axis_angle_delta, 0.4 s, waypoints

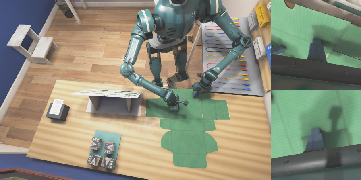R 549 -132 18, 18 38 -90, 92 -38 3, 0. L 499 10 19, 19 -34 -92, 35 90 -26, 0. Base. Camera 787 -400 1035, -42 1 -91, 26 96 -11

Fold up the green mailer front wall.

right position: -1.3 0.1 -0.4; rotation: 0.20 0.90 0.38 2.1
left position: -1.3 0.1 -0.5; rotation: 0.25 0.96 -0.14 1.8; gripper: 0.0
base: 0.0 0.0 0.0
